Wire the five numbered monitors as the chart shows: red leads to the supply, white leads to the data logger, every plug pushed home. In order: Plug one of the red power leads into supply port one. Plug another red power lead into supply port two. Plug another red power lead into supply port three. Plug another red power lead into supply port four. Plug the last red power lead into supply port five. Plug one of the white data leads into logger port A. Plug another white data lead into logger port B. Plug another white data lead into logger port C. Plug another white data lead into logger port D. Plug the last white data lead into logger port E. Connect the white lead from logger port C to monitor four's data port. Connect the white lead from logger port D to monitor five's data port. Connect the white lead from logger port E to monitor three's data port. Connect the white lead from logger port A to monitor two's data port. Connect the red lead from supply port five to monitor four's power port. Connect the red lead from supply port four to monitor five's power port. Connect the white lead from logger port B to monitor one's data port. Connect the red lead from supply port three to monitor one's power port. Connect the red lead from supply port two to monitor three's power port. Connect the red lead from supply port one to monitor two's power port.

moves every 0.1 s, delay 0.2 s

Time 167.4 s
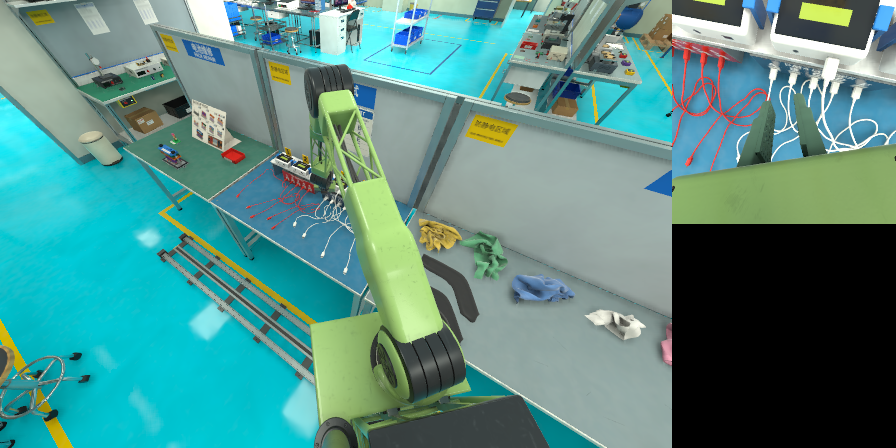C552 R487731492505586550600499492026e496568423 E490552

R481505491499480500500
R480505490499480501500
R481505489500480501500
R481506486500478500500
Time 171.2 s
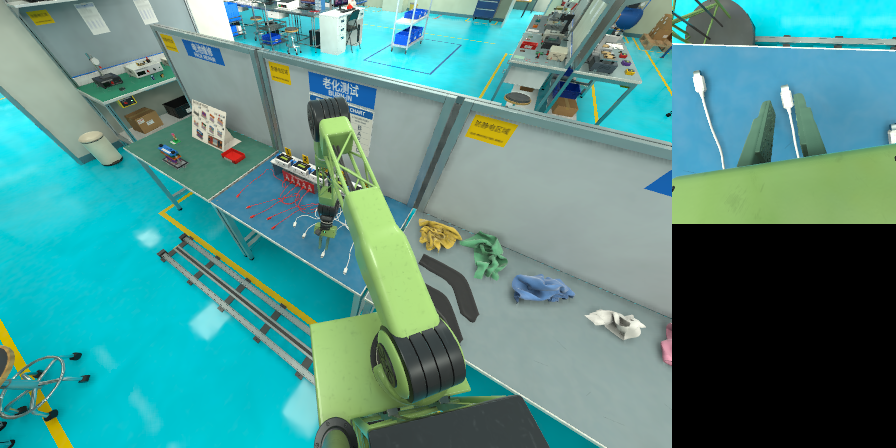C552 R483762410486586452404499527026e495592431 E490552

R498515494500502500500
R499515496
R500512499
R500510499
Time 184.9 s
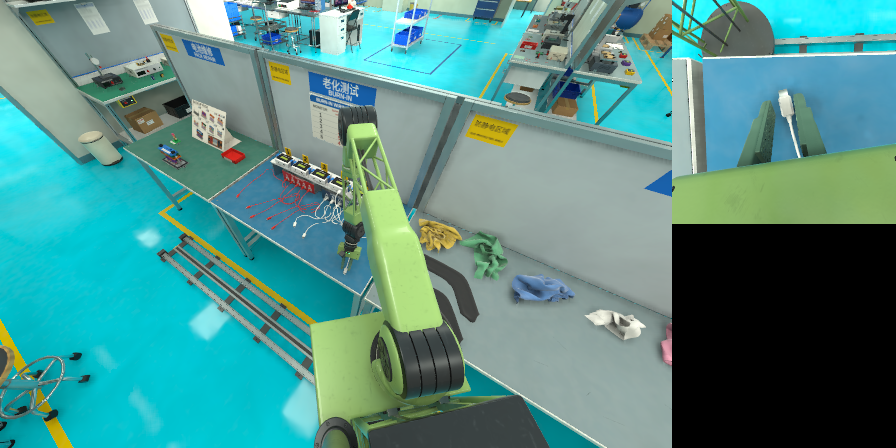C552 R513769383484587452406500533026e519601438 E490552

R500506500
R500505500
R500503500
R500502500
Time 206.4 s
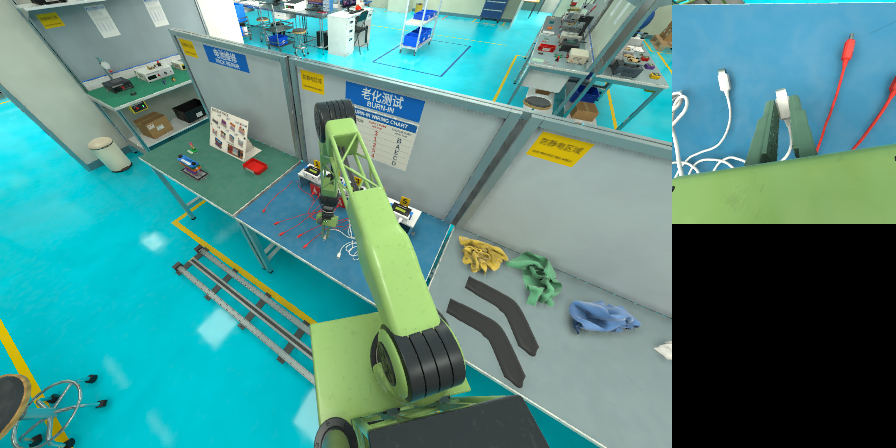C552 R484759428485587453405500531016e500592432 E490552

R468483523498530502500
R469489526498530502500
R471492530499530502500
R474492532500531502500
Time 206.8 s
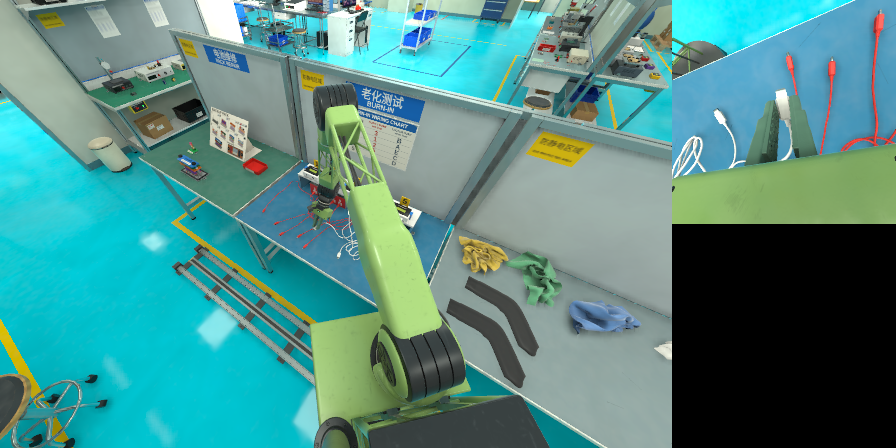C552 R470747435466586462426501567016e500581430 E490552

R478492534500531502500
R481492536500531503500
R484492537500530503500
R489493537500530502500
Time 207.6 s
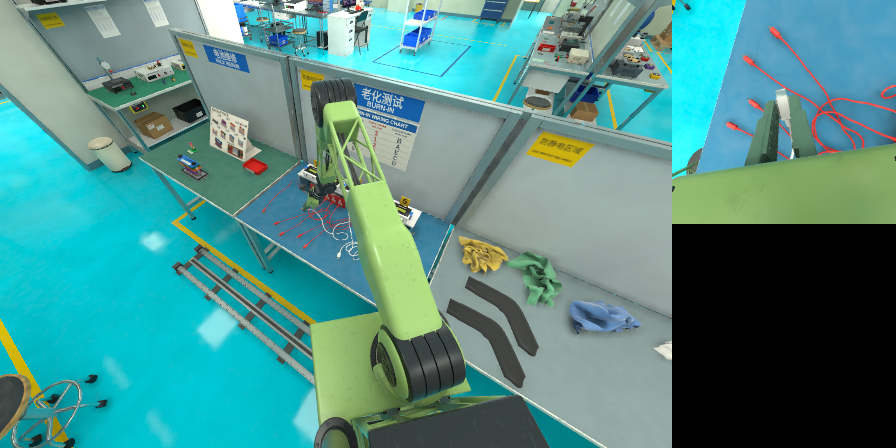C552 R453739465444582505510501600016e499577428 E490552

R508493533501529501500
R510494530501528500500
R511495527501526500500
R513496524501525500500
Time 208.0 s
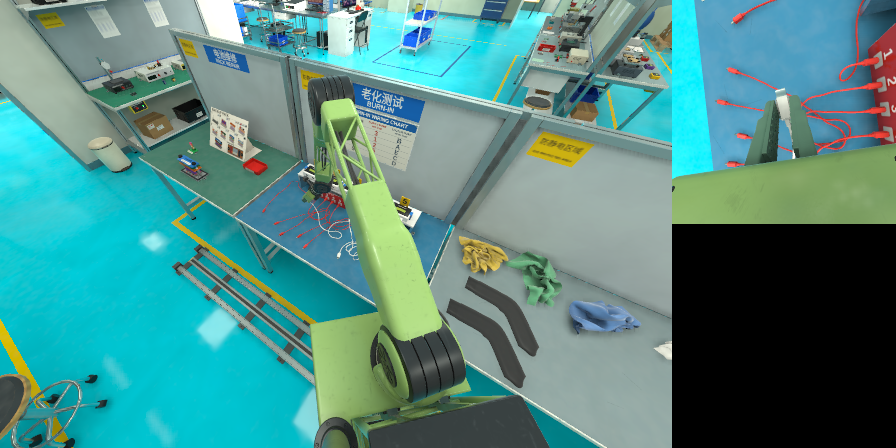C552 R454736481450581530553501585016e497575426 E490552

R515496521501524499500
R515496518500523499500
R515497515500522499500
R516498513500521499500
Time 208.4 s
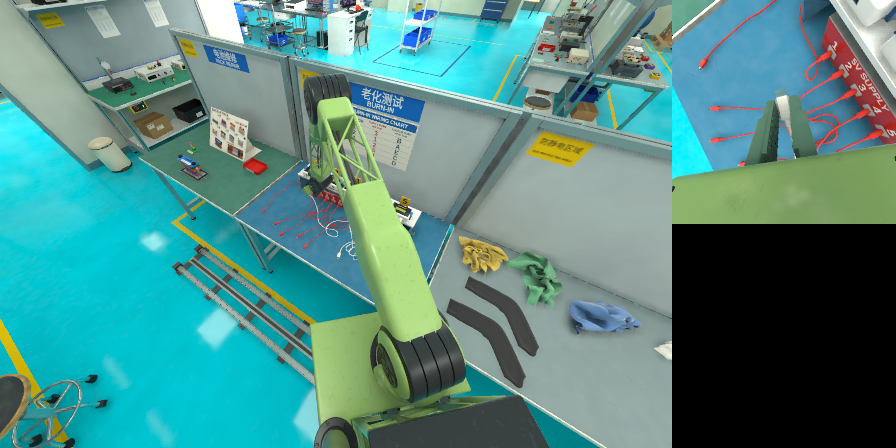C552 R460733492465581547581501559016e494573425 E490552

R516499510499519499500
R515499508499518499500
R515499508499518499500
R514499506498517499500
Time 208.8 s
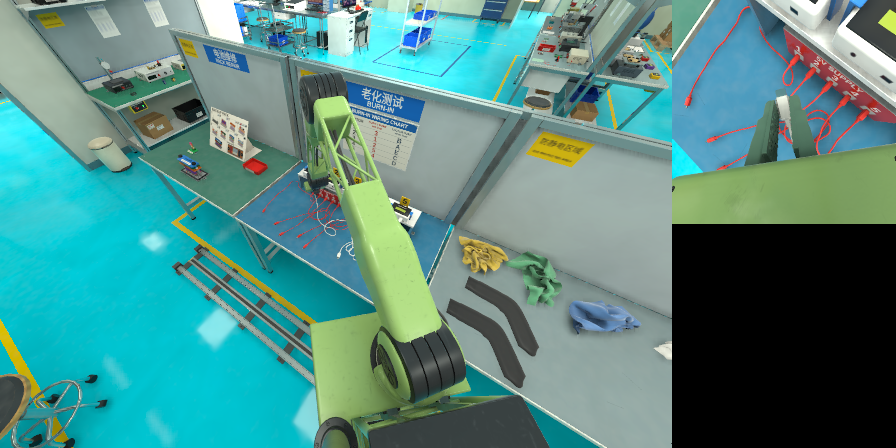C552 R467732497482581555595501531016e492572424 E490552

R514499503498516499500
R514500502498516499500
R514500502498516500500
R514501500497517500500
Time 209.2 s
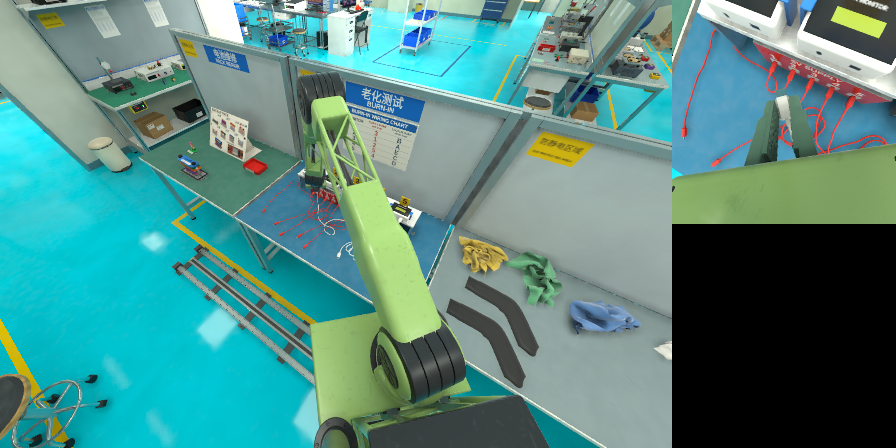C552 R473731500497583556600500505016e490572423 E490552

R514500499497517500500
R515500499498517500500
R518504499498519500500
R522509499498521501500
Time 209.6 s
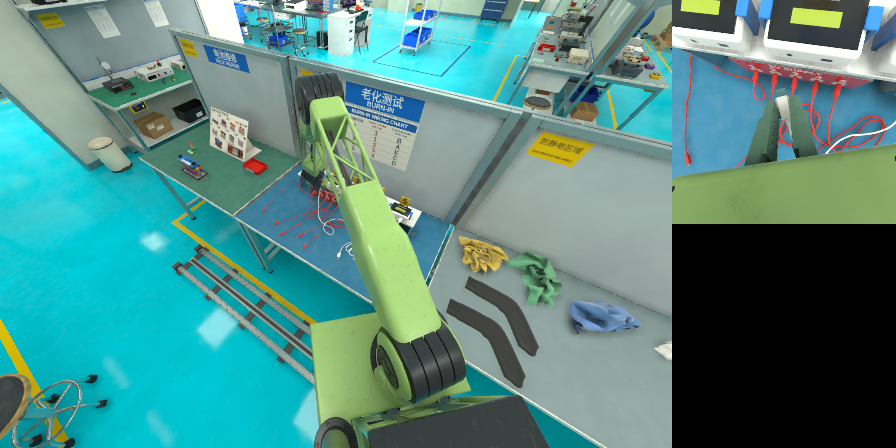C552 R479731500510585552598500480016e489572423 E490552

R522513501498519501500
R521514503499515500500
R515510505500510499500
R508504505
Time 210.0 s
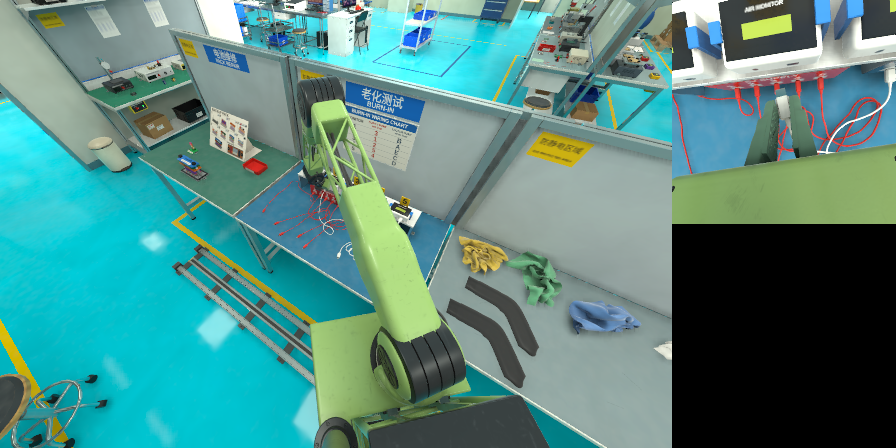C552 R488735500523587544588500453016e490576424 E490552

R504501504500501500500
hold
R500500501
hold
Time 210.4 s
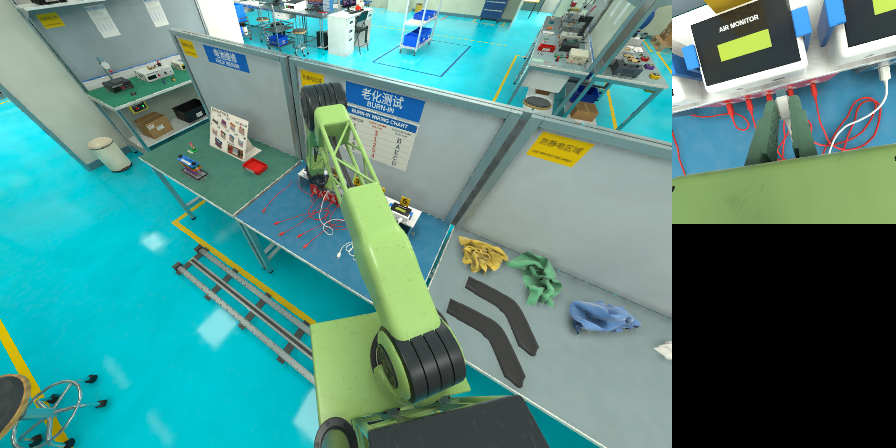C552 R493738502528587541583500445016e492580426 E490552

hold
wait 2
R501500501
R503500503
R503500504501500500500
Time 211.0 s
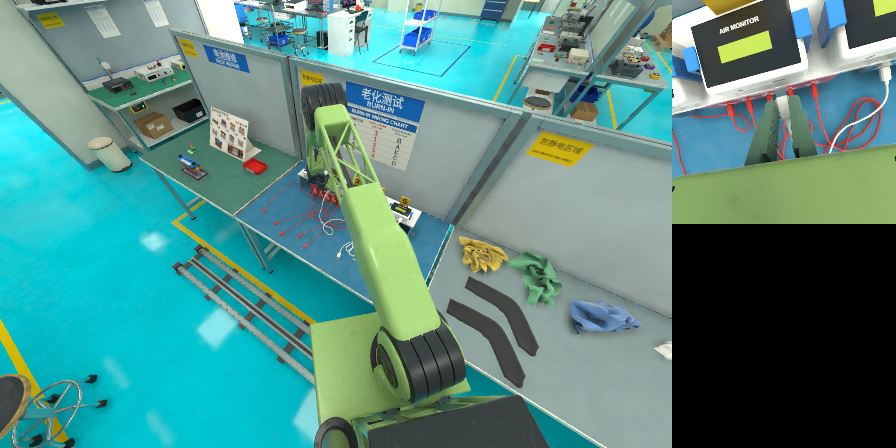C552 R493738502528587541583500445016e492580426 E490552

R503500504
R503500504
R503500504
R503500504
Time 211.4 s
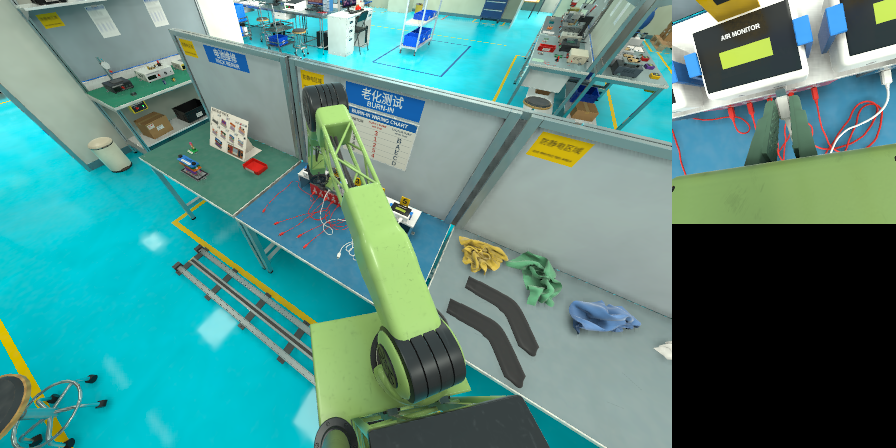C552 R494738504528586542583500445016e493580427 E490552

R504500505
R504500506
R504500507
R505500508
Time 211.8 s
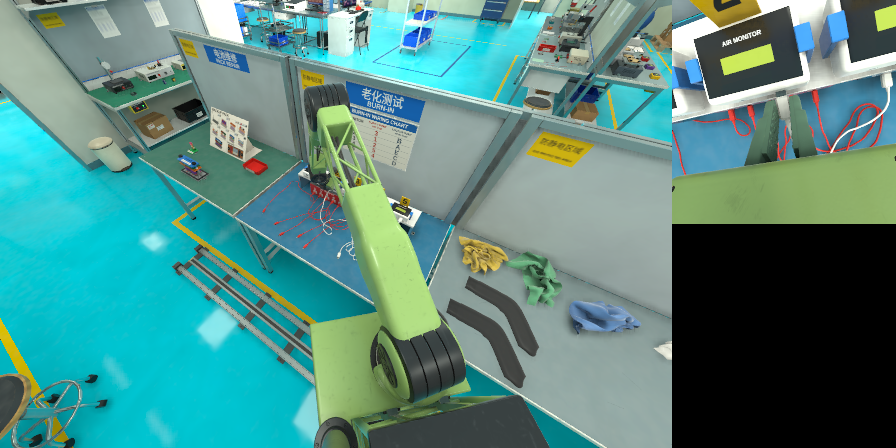C552 R495738505527587542583500445016e494581427 E490552

R505500508
R504500506
hold
hold
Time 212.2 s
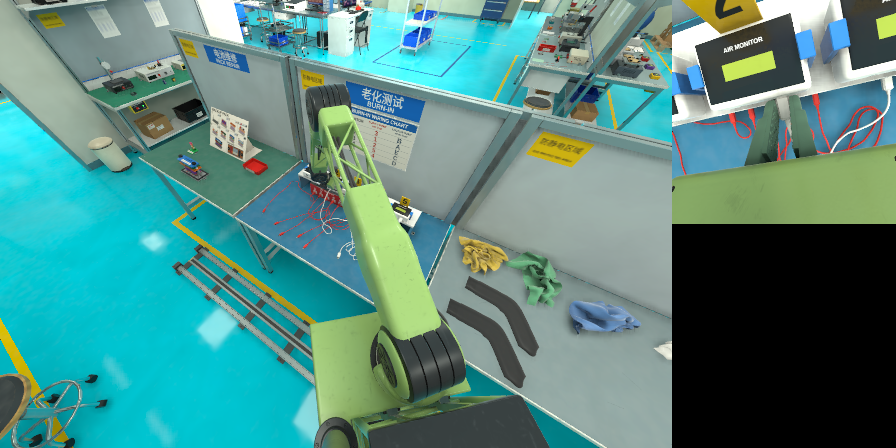C552 R496738506527587541583500445016e495581428 E490552

R502500504
R502500503
R501500502
R501500501
hold
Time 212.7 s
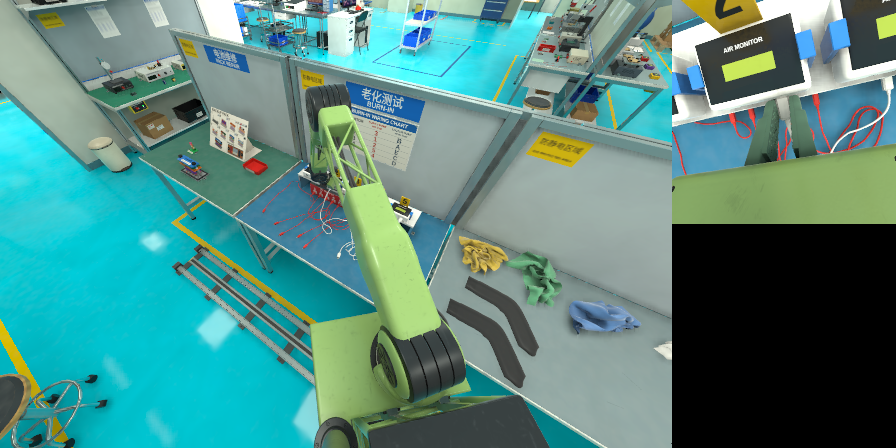C552 R496738506527587542583500445016e495581428 E490552

hold
R500500500500500500500
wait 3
R500500500500500500510
hold
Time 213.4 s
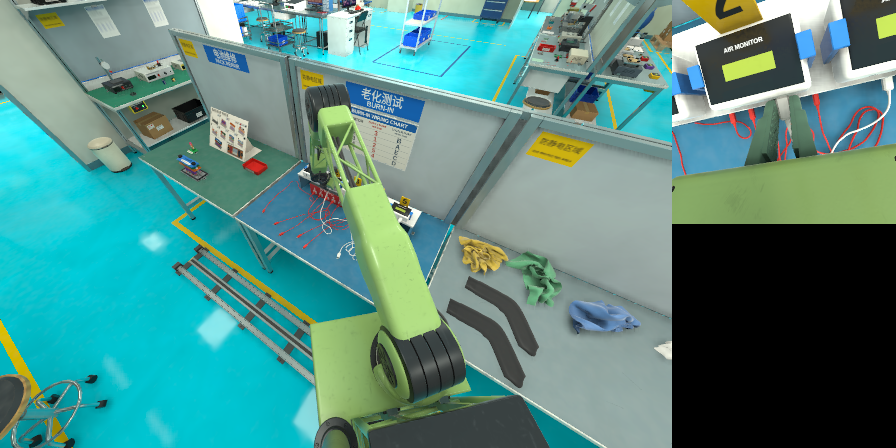C552 R495738506527587542583500445016e494581428 E490552

hold
hold
R500499500
R499495498
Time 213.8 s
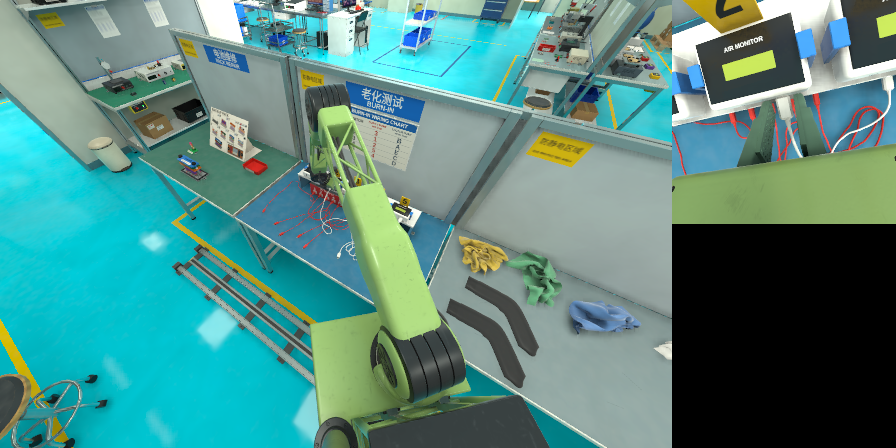C552 R495738506527587542583500445026e494581428 E490552

R496489495500499500500
R488485492500495500500
R480486489500490500495
R474490490500483500500
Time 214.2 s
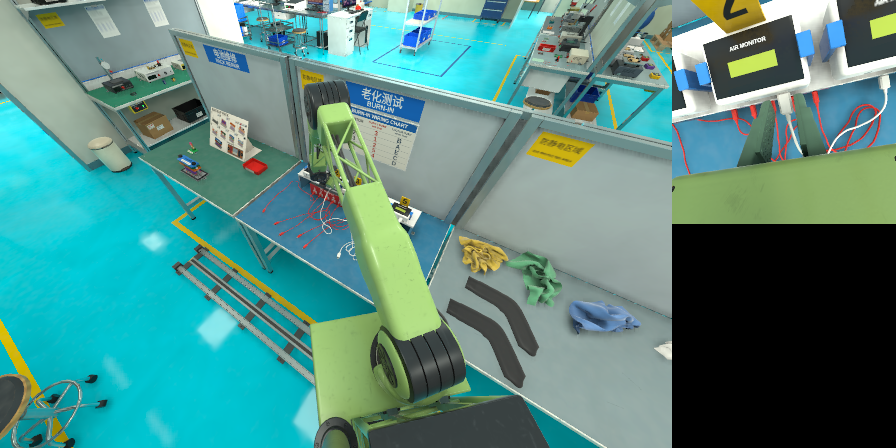C552 R494734505527586543584501446026e494579427 E490552

R469493491500478500500
R472499493500478500500
R478503495500481500500
R482505497500482500500
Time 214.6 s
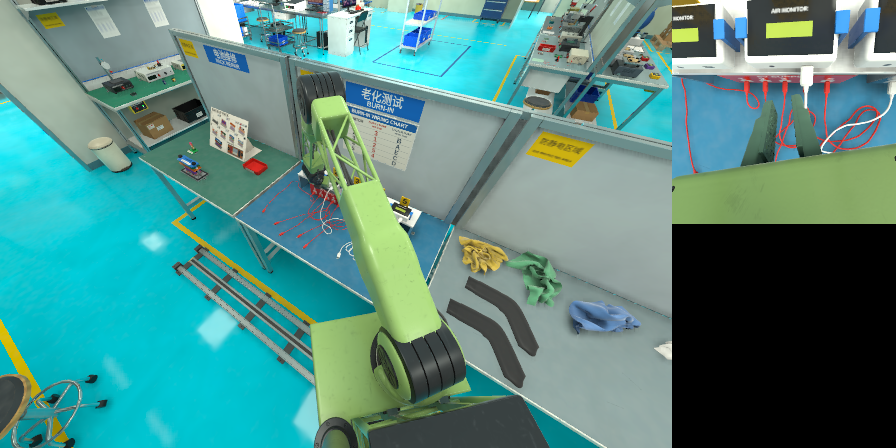C552 R482730501514586548596500471021e490572423 E490552

R482505496500482500500
R483505495500484500500
R484505494500485501500
R484505493499484501500
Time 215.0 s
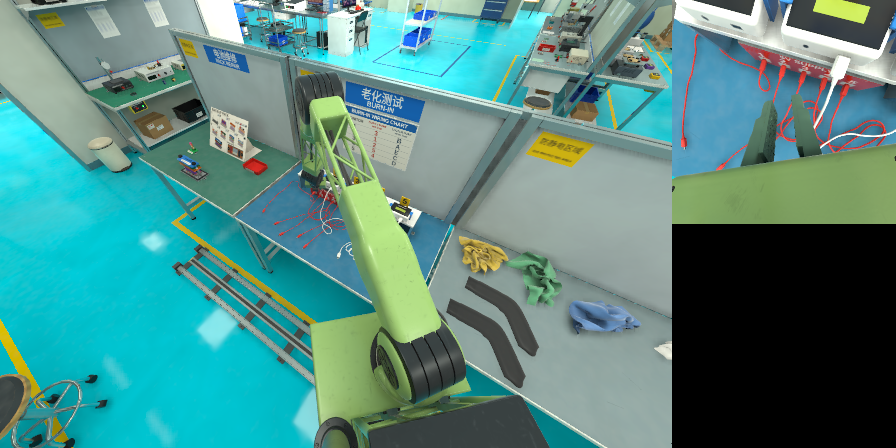C552 R474732499501586551600500499021e489572422 E490552

R484505493499484500500
R485505492500484500500
R485505490500484500500
R485504489500485501500
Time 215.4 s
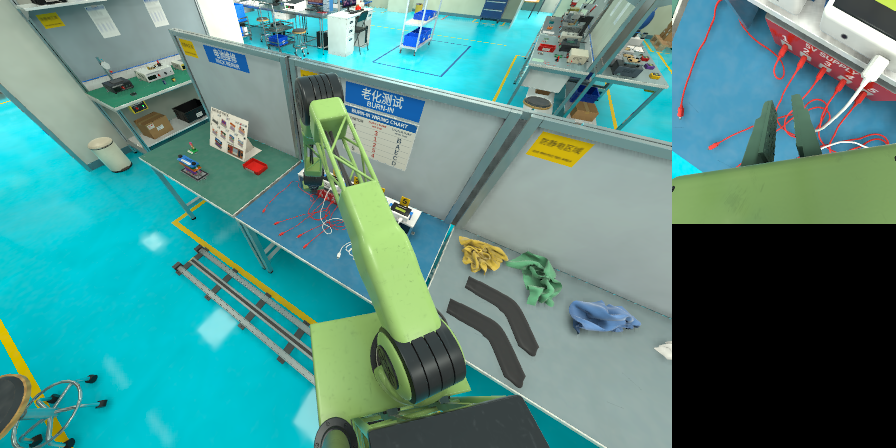C552 R466734496489587549597500522021e489573423 E490552

R484504488500484501500
R484505486500482500500
R484506484500481500500
R484506481500480500500
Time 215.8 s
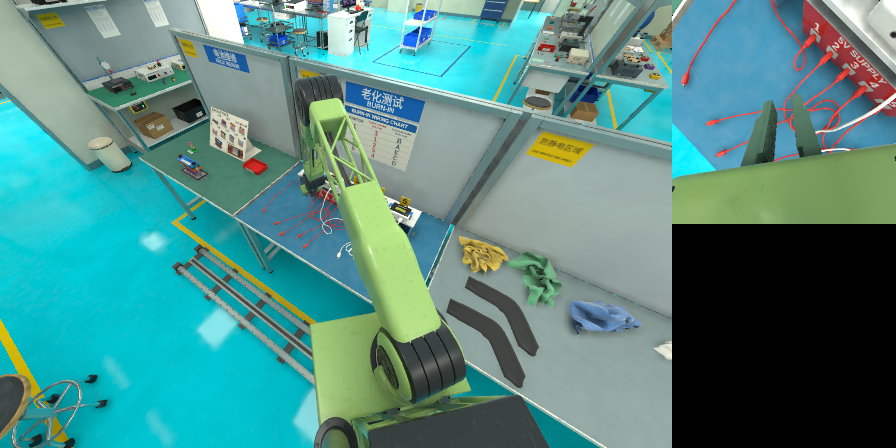C552 R460736490477586545589500546021e488574423 E490552

R483507477500478500500
R483507473500475501500
R483508469499472501500
R484509464499470500500
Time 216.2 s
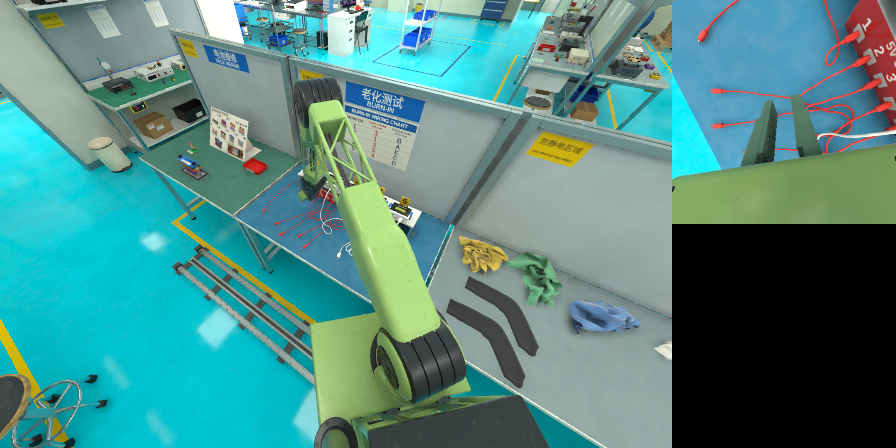C552 R452739481464586535570500572021e488575423 E490552

R487509460500469500500
R491509458500469501500
R495510457499469501500
R498510457499469500500
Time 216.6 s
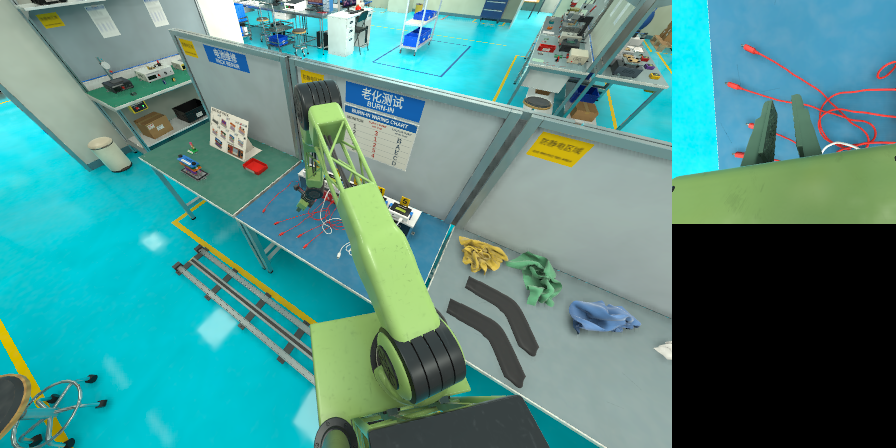C552 R446743465452587516531500595021e487577424 E490552

R502510456500469500500
R506509456500468500500
R510509459499469500500
R512509462499471500500
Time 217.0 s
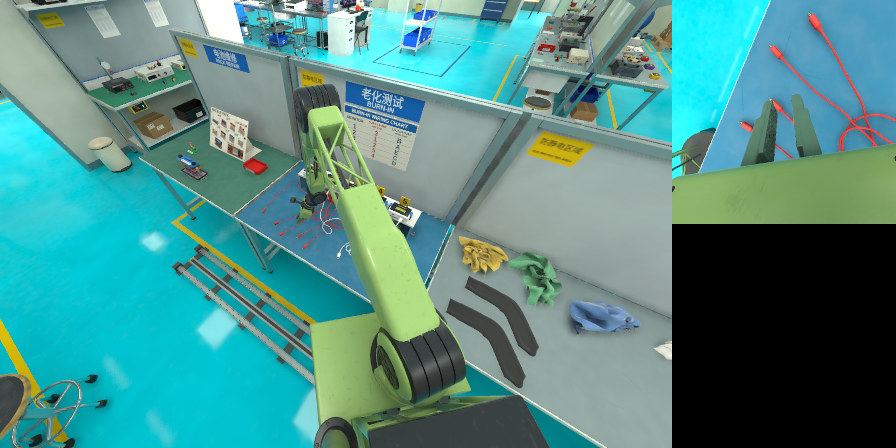C552 R446748445451587492484500599021e487580425 E490552

R514512467500473500500
R515516471500475500500
R515519477499478500500
R514521483499481500500
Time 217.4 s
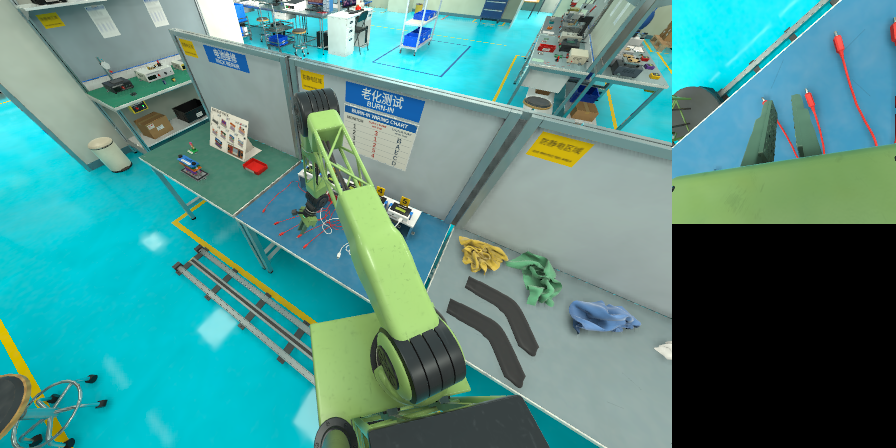C552 R452753430459587472444500583021e486584426 E490552

R510518488500486500500
R506512493500492500500
R503506497500496500500
R502503499500498500500
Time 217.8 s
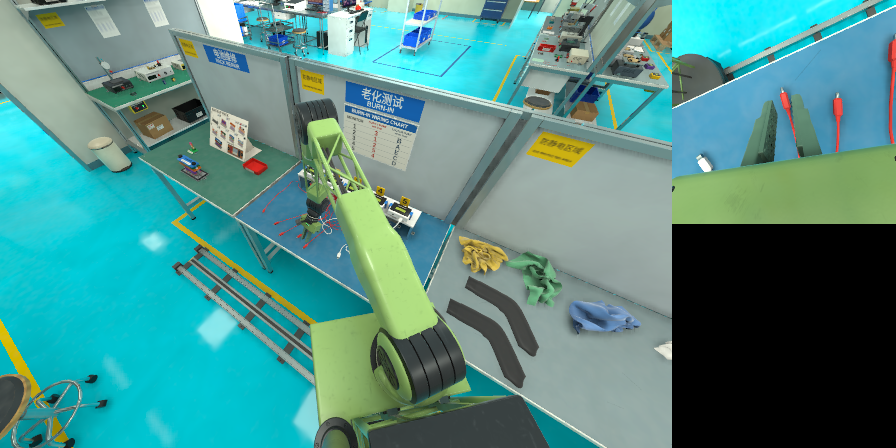C552 R457761422467586462425500566021e485592427 E490552

hold
hold
hold
hold
hold
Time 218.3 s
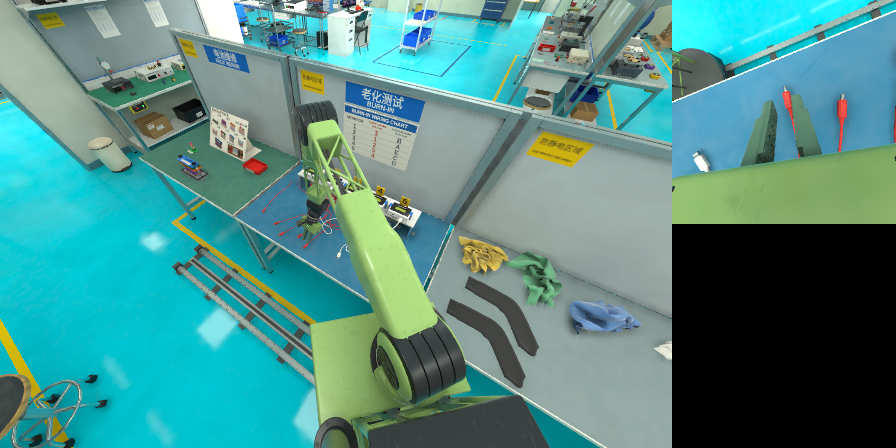C552 R457762422468586461423500564021e485593428 E490552

R499505499
R497510498500499499500
R496513497
R496514496501499500500
R498514498501499500500
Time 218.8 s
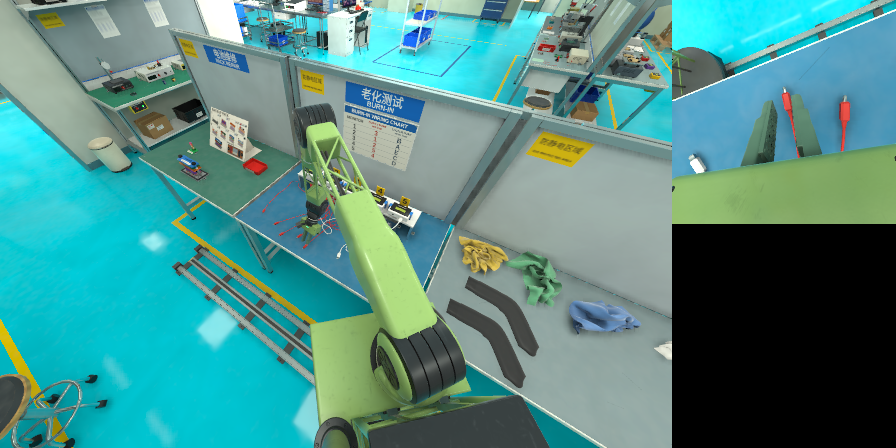C552 R457765421469587461422501563021e484596428 E490552

R499512499
R500510500
R500508500
R500506500
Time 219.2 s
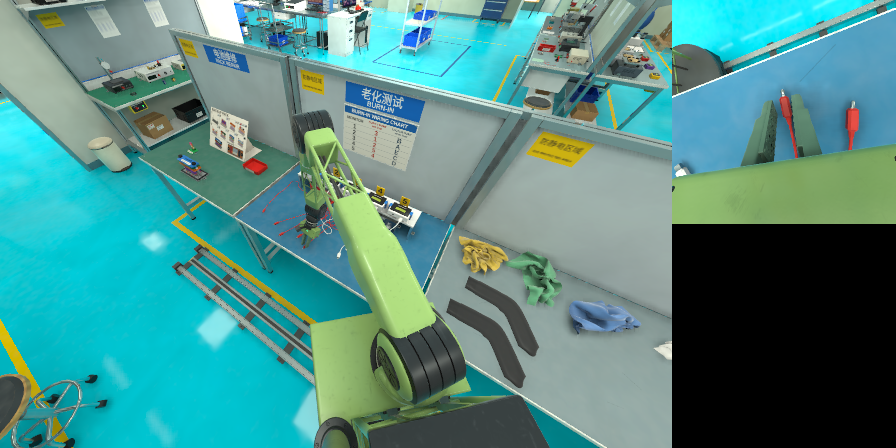C552 R456771420469587461422500562021e482601428 E490552

R500505500
R500503500
R500502500
hold
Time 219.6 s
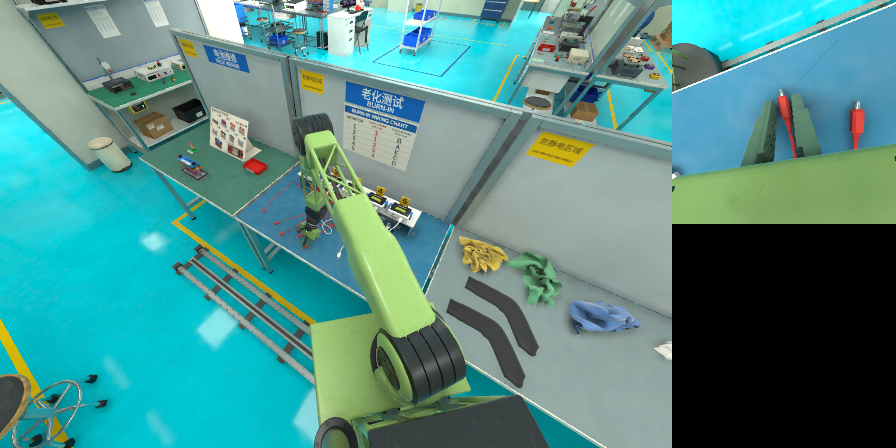C552 R456773420469587461422500562021e481604429 E490552

R500501500500500500479
hold
hold
hold
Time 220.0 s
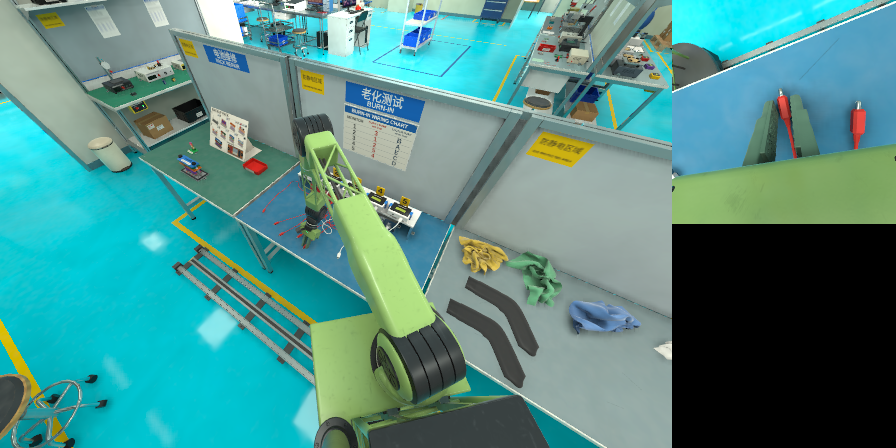C552 R456774420469587461422500562013e481604429 E490552

hold
hold
hold
hold
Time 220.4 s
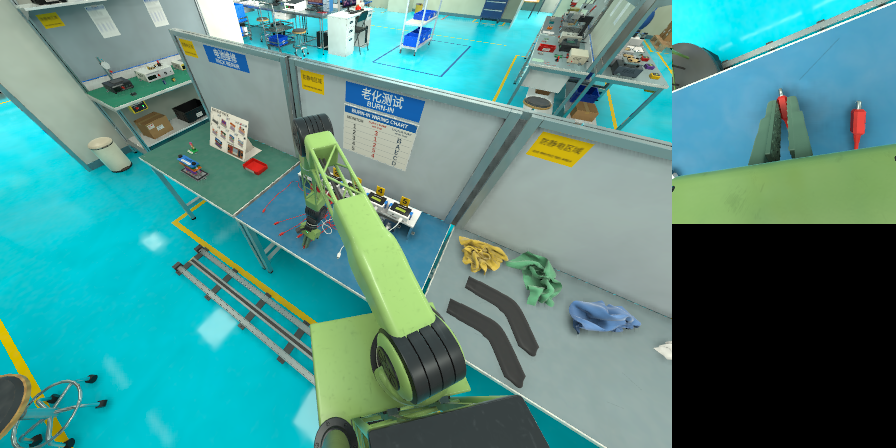C552 R456774420469587461422500562011e481604429 E490552

R500493500
R499485501500501500500
R496475504500505500500
R492467508500511500500
R488460513500517500500
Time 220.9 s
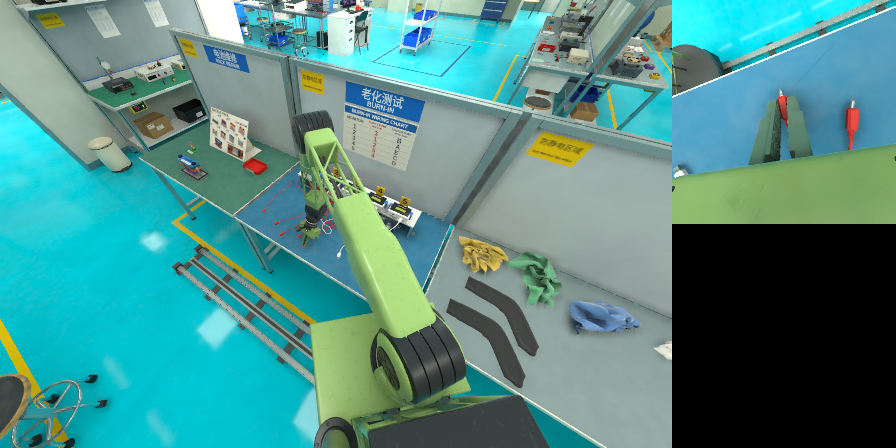C552 R455769421469587462423500564011e482601429 E490552

R487458518499523500500
R492465523499527500500
R499475526500530501500
R505484528501532501500
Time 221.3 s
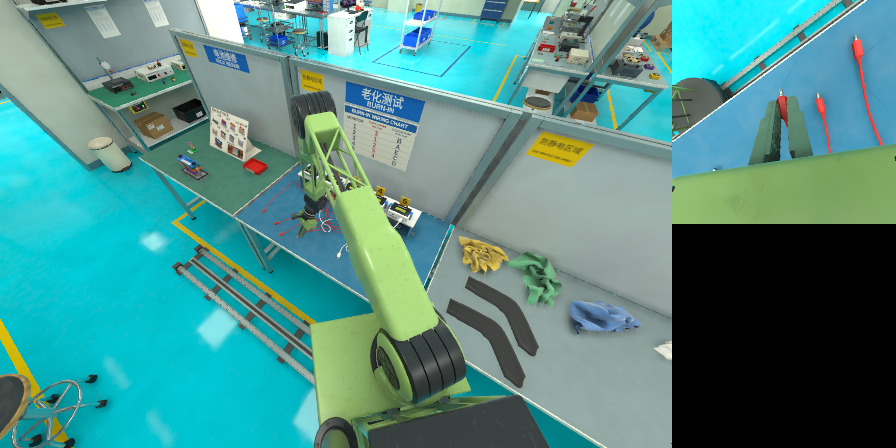C552 R450752428459587472445501584011e484585425 E490552

R511489529501532500500
R516492529500531500500
R520492530500531500500
R524491530500532500500
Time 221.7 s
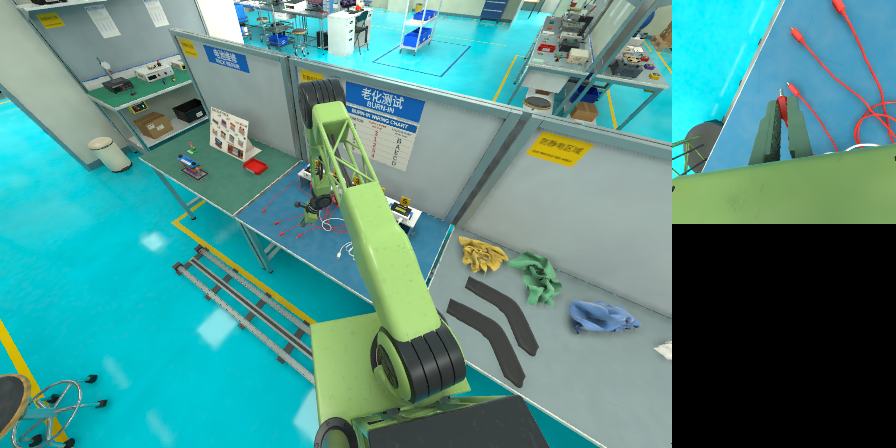C552 R454745440451587495491501600011e490577425 E490552

R528491529501532500500
R533492529501531499500
R536492527500531499500
R539492524500532500500
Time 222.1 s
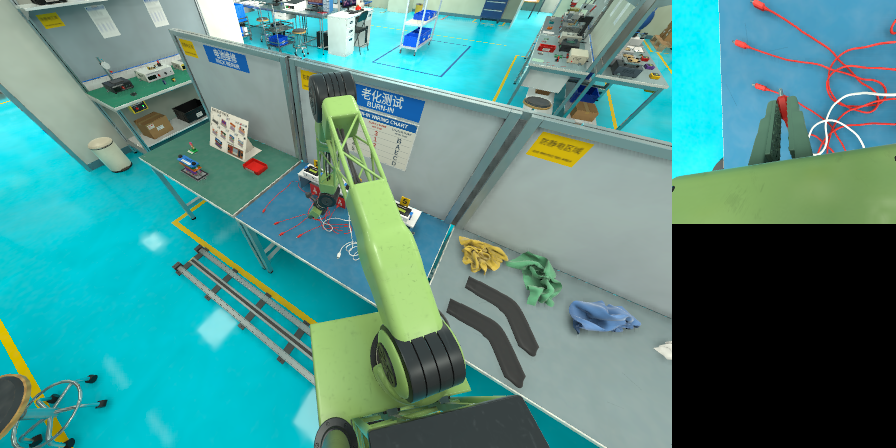C552 R465741453454587519539501592011e498572426 E490552

R543492522501532500500
R546492519501532499500
R548492516500532499500
R550493512500531499500
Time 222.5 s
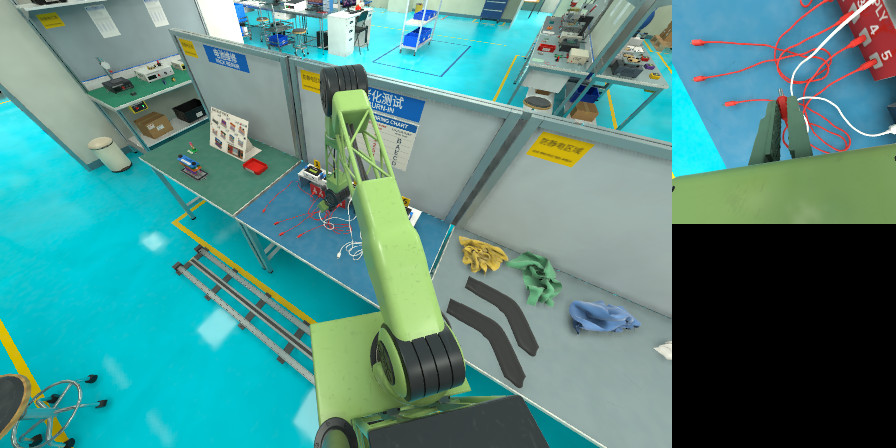C552 R484738463468587538578501563011e506569426 E490552

R553494509500531499500
R554494504500532499500
R554494500500532499500
R554494496500532499500
